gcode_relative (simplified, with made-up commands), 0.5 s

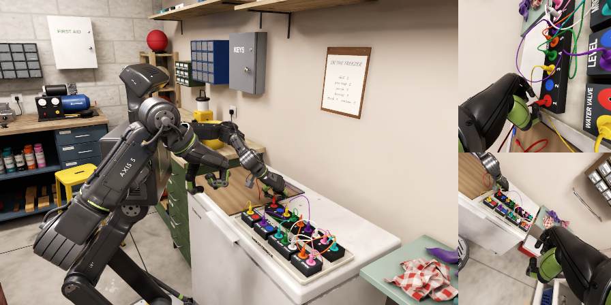R 294 -402 366, 0 0 -100, 87 50 0, 12, tips 17 28 106, 18 66 108, 7 43 74, -10 40 66, -21 39 60. L 534 94 76, 9 37 -93, -97 26 1, 6, tips 17 -32 106, 18 -62 108, 7 -44 72, -10 -40 65, -21 -39 59. Base. Camera 342 -1007 686, 0 94 -34, 100 0 0

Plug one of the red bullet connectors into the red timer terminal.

T1 G91 G1 X-0.1 Y-0.5 Z-0.2
T2 G91 G1 X0.2 Y0.0 Z1.5 A-0.6 B0.2 C0.0 S6.2
T2 M100 (middle) 0.0 0.0 1.4
